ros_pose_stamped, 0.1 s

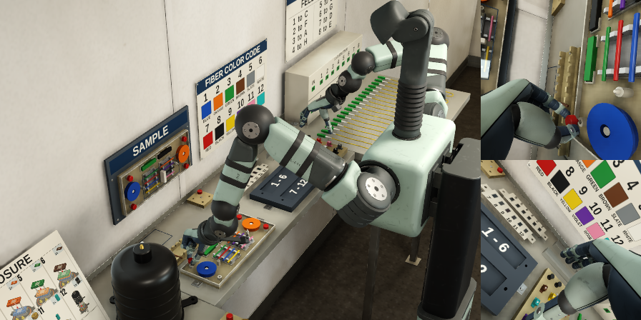R 429 -290 178, 0 1 -100, 100 0 0, 81, tips 13 -10 103, 18 89 104, 3 90 105, -11 90 102. L 506 299 38, 22 30 -93, -86 50 -4, 6, tips 12 -25 104, 13 -50 105, 6 -37 55, -8 -35 49. Base. Camera -364 1410 1194, 46 -72 -52, -85 -52 -2
right_pose: {position: {x: 0.4286, y: -0.2902, z: 0.1778}, orientation: {x: -0.707, y: -0.708, z: -0.002, w: 0.002}}
right_gripper: {position: 0.0806}
right_thumb: {thumb_x: 0.0125, thumb_y: -0.0103, thumb_z: 0.1033}
right_index: {index_x: 0.0178, index_y: 0.0890, index_z: 0.1043}
right_middle: {middle_x: 0.0033, middle_y: 0.0896, middle_z: 0.1053}
right_ring: {ring_x: -0.0106, ring_y: 0.0899, ring_z: 0.1022}
left_pose: {position: {x: 0.5058, y: 0.2991, z: 0.0376}, orientation: {x: -0.492, y: 0.850, z: 0.074, w: 0.173}}
left_gripper: {position: 0.0056}
left_thumb: {thumb_x: 0.0123, thumb_y: -0.0254, thumb_z: 0.1045}
left_index: {index_x: 0.0134, index_y: -0.0498, index_z: 0.1054}
left_middle: {middle_x: 0.0058, middle_y: -0.0373, middle_z: 0.0553}
left_ring: {ring_x: -0.0085, ring_y: -0.0351, ring_z: 0.0489}
base: {forward: 0.0000, left: 0.0000, turn_left: 0.000}

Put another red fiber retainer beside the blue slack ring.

right_pose: {position: {x: 0.4287, y: -0.2903, z: 0.1777}, orientation: {x: -0.707, y: -0.708, z: -0.002, w: 0.002}}
left_pose: {position: {x: 0.5051, y: 0.2993, z: 0.0351}, orientation: {x: -0.492, y: 0.850, z: 0.074, w: 0.173}}
left_gripper: {position: 0.0000}
left_thumb: {thumb_x: 0.0130, thumb_y: -0.0311, thumb_z: 0.1032}
left_index: {index_x: 0.0141, index_y: -0.0444, index_z: 0.1037}
left_middle: {middle_x: 0.0058, middle_y: -0.0374, middle_z: 0.0555}
left_ring: {ring_x: -0.0085, ring_y: -0.0351, ring_z: 0.0491}
